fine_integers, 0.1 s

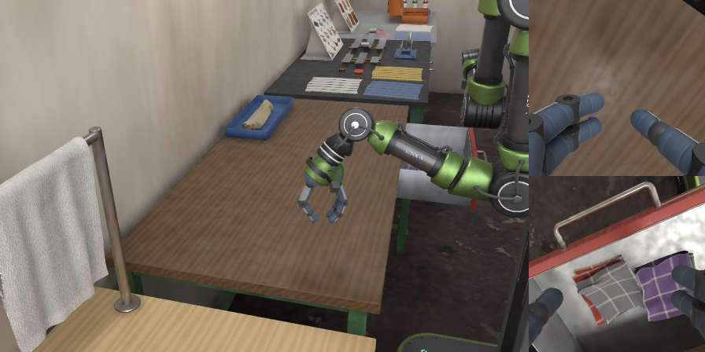R 77 -645 924, -1 0 -100, 30 95 0, 89, tips 0 -54 145, 12 53 147, -12 53 147. L 445 226 961, 0 -1 -100, 91 42 0, 22, tips 0 20 145, 12 -19 146, -12 -19 147. Base. Camera 253 1250 1585, 28 -85 -45, -96 -30 -3
7687,-64461,92447,-4810,-30990,20,8935,0,-5382,14520,1152,5260,14659,-1151,5267,14676,44481,22626,96097,16870,26477,-99,2227,0,2018,14542,1151,-1892,14639,-1151,-1947,14673,0,0,0

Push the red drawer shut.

7293,-64639,92348,-4814,-31027,-44,8992,0,-5424,14510,1151,5276,14648,-1152,5280,14664,44071,22435,96336,16857,26455,-28,2249,0,2003,14544,1152,-1927,14670,-1151,-2003,14689,-3765,-2228,1
